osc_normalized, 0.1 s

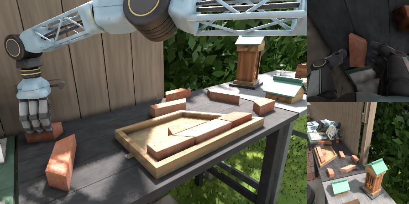R 981 -245 65, -1 0 -100, -35 94 0, 64, tips 0 -45 176, 30 43 179, 0 42 178, -30 42 178. Base. Camera 471 365 363, 13 -94 -33, -99 -13 -4

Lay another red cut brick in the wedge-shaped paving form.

[-0.001, 0.001, -0.022, 0.000, 0.000, 0.000, 0.28, 0.000, 0.007, 0.000, 0.000, -0.011, 0.000, 0.000, -0.007, 0.000, 0.000, -0.007, 0.000, 0.000, 0.000, 0.000]
